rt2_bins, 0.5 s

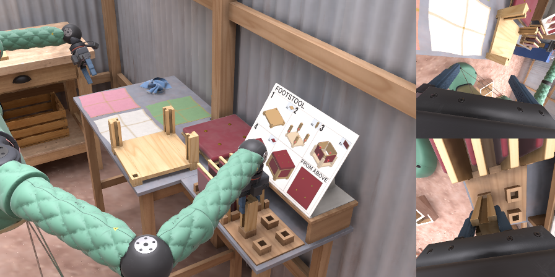R 758 -493 119, 0 0 -100, 100 -1 0, 40. L 550 437 251, 13 -64 -76, -1 -77 64, 110. Base. Camera 69 -1431 1103, 42 74 -53, 87 -49 1

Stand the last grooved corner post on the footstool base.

0 127 128 162 128 128 128 186 128 128 128 128 128 128 0 128 128 128
